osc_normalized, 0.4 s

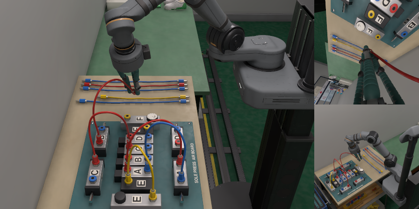R 530 145 154, -10 -30 -95, 32 89 -32, 17. Base. Camera 453 1197 853, 0 -81 -59, -100 0 1

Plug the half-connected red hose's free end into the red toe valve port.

[-0.153, 0.495, 0.274, 0.274, -0.108, -0.084, 1.00, 0.000, 0.000, 0.000]
